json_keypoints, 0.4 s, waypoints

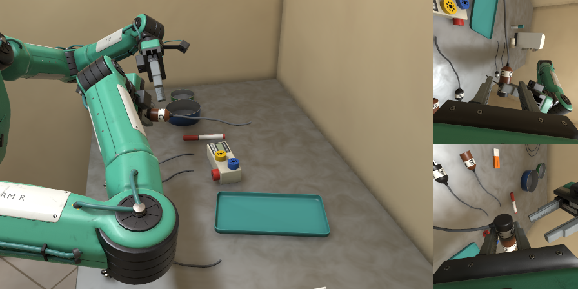R 455 161 219, 34 60 -72, 12 74 67, 31. L 485 226 254, 13 -87 -47, -6 -48 87, 50. Camera 523 -702 681, 10 84 -54, 99 -11 0
{"right": {"points": [413.3, 88.6, 305.9, 451.7, 141.9, 202.3, 457.6, 179.3, 236.1]}, "left": {"points": [470.1, 330.3, 310.5, 483.1, 208.8, 284.6, 487.4, 242.3, 223.7]}}

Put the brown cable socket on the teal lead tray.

{"right": {"points": [411.7, 90.1, 305.9, 451.9, 154.7, 212.5, 454.3, 169.4, 225.9]}, "left": {"points": [472.6, 267.1, 276.6, 487.4, 145.6, 251.2, 491.2, 178.8, 190.2]}}
